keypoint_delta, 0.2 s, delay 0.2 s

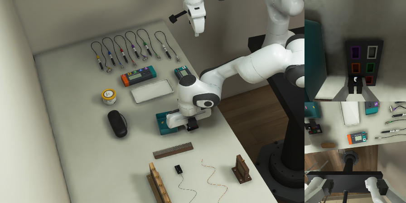R 87 1249 1619, 0 100 0, -21 0 98, 80. L 42 1550 1301, 0 100 0, 95 0 32, 4. Camera 1570, -6 73 68, 100 8 0

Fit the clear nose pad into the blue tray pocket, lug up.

L500492500525500508476500492
